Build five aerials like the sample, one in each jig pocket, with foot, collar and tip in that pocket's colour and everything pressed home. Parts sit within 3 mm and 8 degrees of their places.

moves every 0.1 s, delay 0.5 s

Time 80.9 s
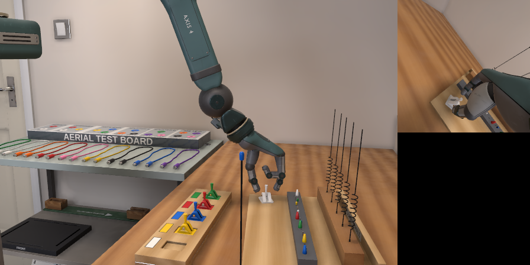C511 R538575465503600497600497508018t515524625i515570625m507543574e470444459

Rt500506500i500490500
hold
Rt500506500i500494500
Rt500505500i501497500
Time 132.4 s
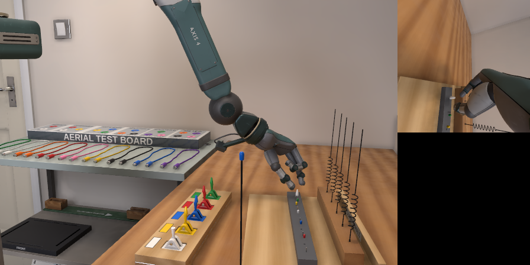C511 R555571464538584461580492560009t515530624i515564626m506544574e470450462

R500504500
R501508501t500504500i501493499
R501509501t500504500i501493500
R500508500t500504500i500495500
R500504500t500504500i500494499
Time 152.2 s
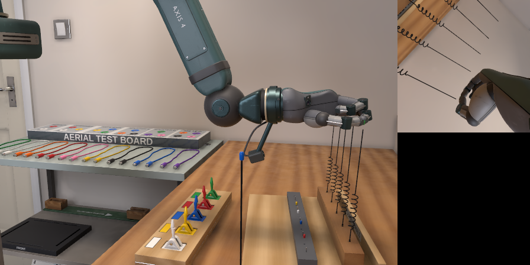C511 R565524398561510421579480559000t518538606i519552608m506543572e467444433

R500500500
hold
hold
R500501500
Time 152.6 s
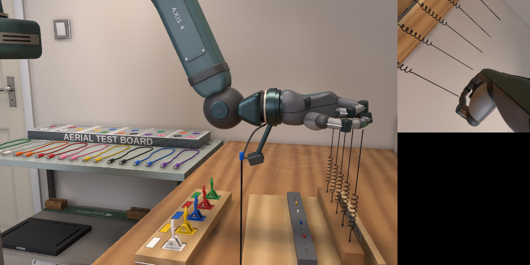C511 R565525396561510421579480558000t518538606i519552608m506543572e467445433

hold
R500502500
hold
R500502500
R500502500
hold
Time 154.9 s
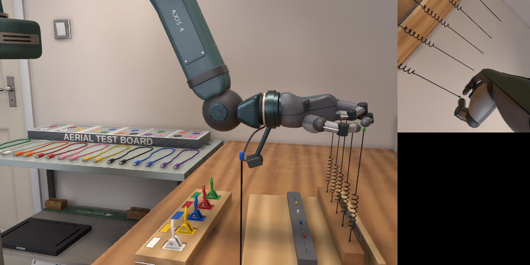C511 R564524397561510421579480558004t518533606i518561608m506543574e466443433

R494532504527504510500
R494531504527506509500
R495531504527507509500
R495532505527508510500
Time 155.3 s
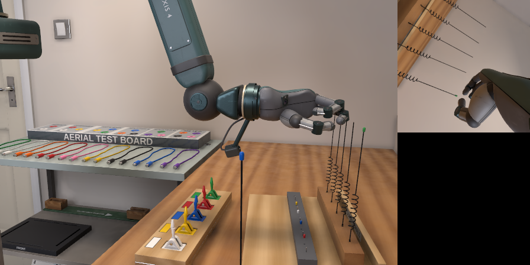C511 R555529401559530425581474553004t518533606i518561608m506543574e466436433

R495532505526510510500
R495531504525511510500
R495532504524513510500
R495532504524514510500
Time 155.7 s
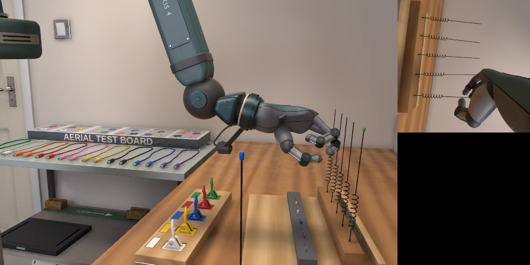C511 R552544403547565440588468534004t518533606i518561608m506543574e465437433

R496532504523515510500
R497530503521515509500
R497528502518515509500
R498520501513511507500
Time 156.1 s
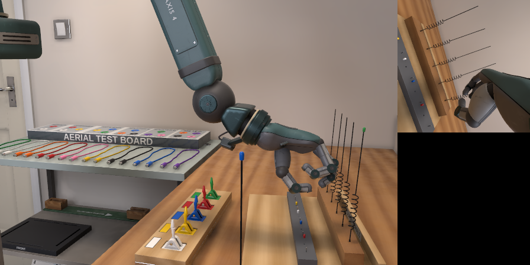C511 R549561406524591468597475503004t518533606i518561608m506543574e466441432

R499509501
R500501501501501500500
hold
hold
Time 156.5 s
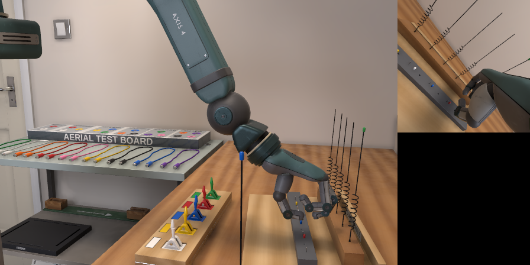C511 R547573408508599491597490478004t518533606i518561608m506543574e466451431

R498502505500499500500
R496505510500498500500
R496508510
R498509506
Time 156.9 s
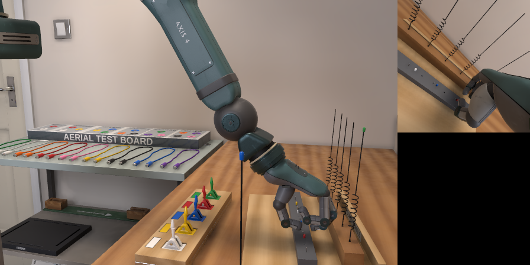C511 R546575408505600495596494473004t518533606i518561608m506543574e466453431

R499507502
R499504500
R498502499
R498500498
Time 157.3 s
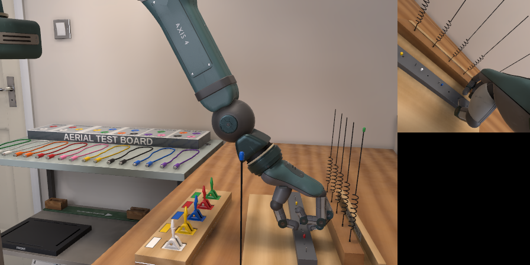C511 R545577411505600495597494475004t518533606i518561608m506543574e467453432

R497499497
R497499497500501500500
R497498497
R497497497i500499500
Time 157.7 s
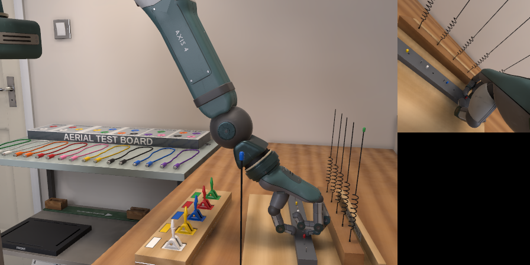C511 R545580412505600495597494475004t518533606i518561608m506543574e467455432

R499493496
R502489495500501500500
R506491494
R507496493
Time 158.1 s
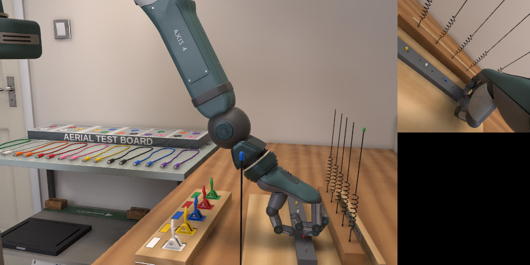C511 R543579411505600495596494474004t518533606i518562608m506543574e466454431

R504499495
hold
hold
hold
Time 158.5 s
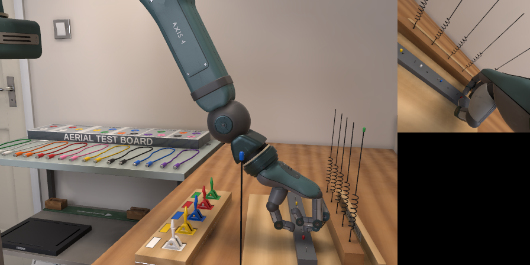C511 R544576408505600495596494473004t518533606i518561608m506543574e466452430

R499501504
R499504508500499500500
R499507508
R498510505
R499508502500500500500
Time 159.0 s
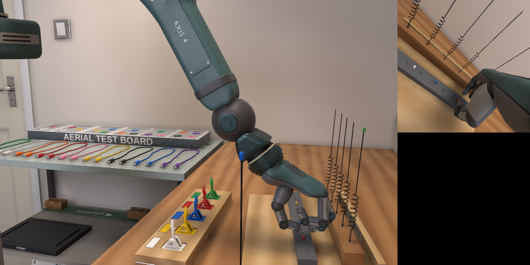C511 R545576407505600495596494473004t518533606i518561608m506543574e466452430

R499504500
R498501499
R497500498
R496499498
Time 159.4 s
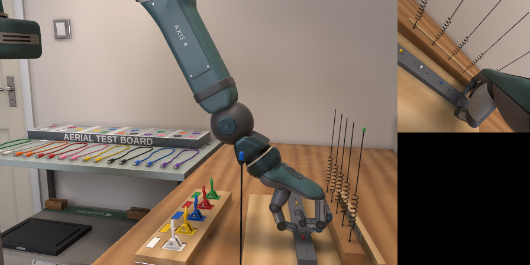C511 R545578410505600495596494474004t518533606i518561608m506543574e466454431

R496499498500501500500
R497498498
R497497498
R499493497
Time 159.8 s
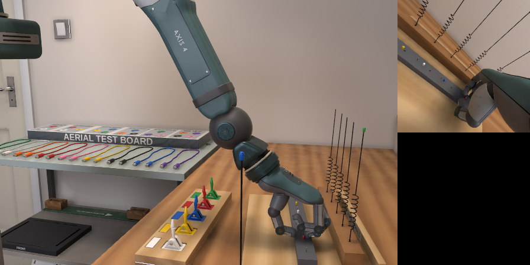C511 R544579410505600495596494474004t518533606i518561608m506543574e466455431

R502489496500501500500
R505491494
R506496493
hold
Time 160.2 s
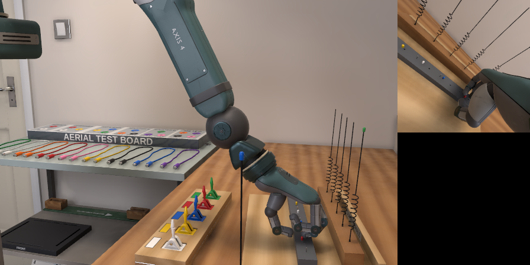C511 R542579409505600495596494473004t518533606i518561608m506543574e466453430

hold
hold
R498502505
R497504509500499500500
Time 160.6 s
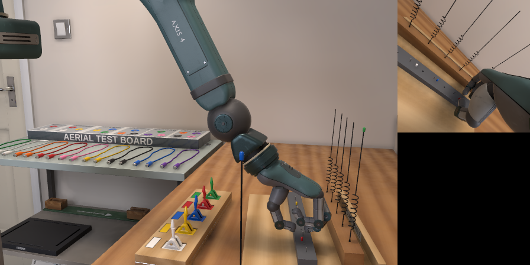C511 R544575406505600495596494472004t518533606i518561608m506543574e466452429

R497507509
R498510506500499500500
R499508503
R499504500
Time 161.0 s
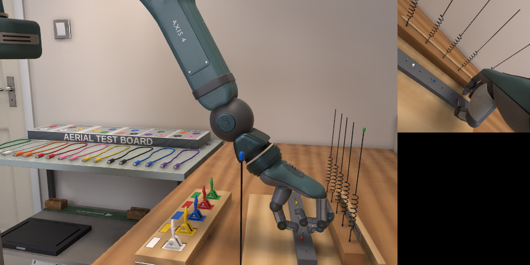C511 R544576407505600495596494472004t518533606i518561608m506543574e466452430

R498501499
R497500498500501500500
R497499497
R497498497
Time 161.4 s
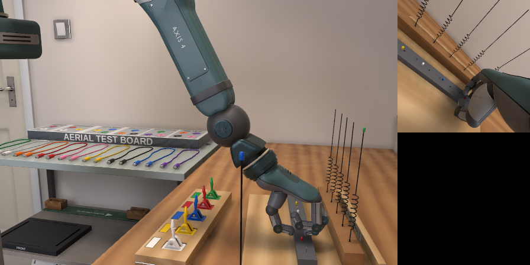C511 R543579410505600495596494474004t518533606i518561608m506543574e466454431

R497498497
R498497497500501500500
R500493496
R502490495
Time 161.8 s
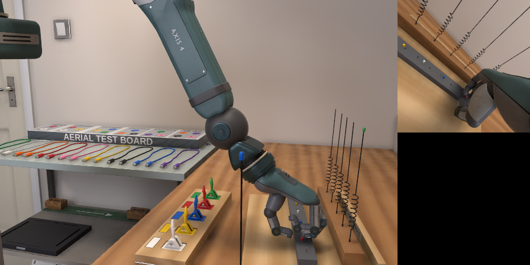C511 R542579409505600495596494473004t518533606i518561608m506543574e466454430

R504492494500501500500
R506496493
R505499494
hold
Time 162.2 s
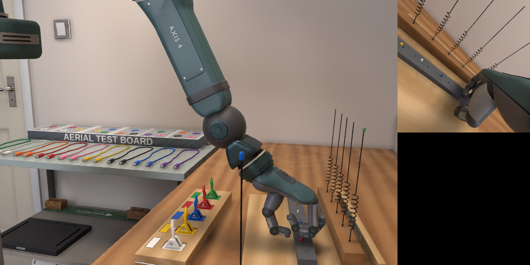C511 R542578407505600495596494472004t518533606i518561608m506543574e466452429

hold
hold
R496501507500499500500
R493504513500498500500
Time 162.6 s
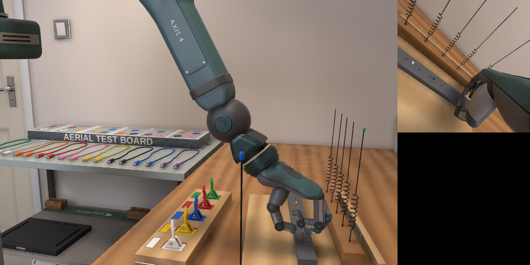C511 R544575405505600495596494471004t518533606i518561608m506543574e466452428

R494507512
R497509507
R499508503
R499505501
R499501499
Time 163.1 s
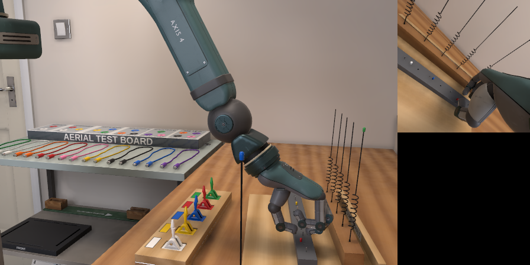C511 R543576407505600495596494472004t518533606i518561608m506543574e466451429

R499499497
R499499496500501500500
R498499496
R498498496
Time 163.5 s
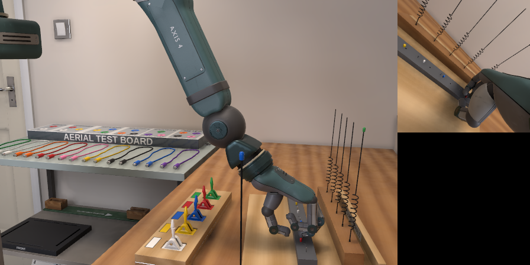C511 R541579409505600495596494473004t518533606i518561608m506543574e466453430

R499497496500501500500
R501493495
R503490495
R506492493500501500500
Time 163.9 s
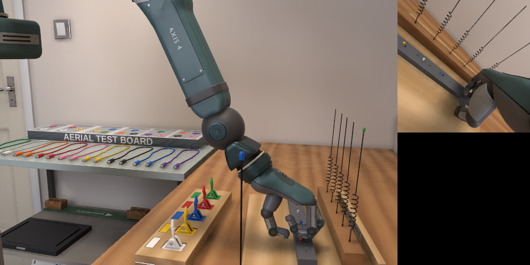C511 R541579408505600495596494472004t518533606i518561608m506543574e466453429

R509496491
R506499494
hold
hold
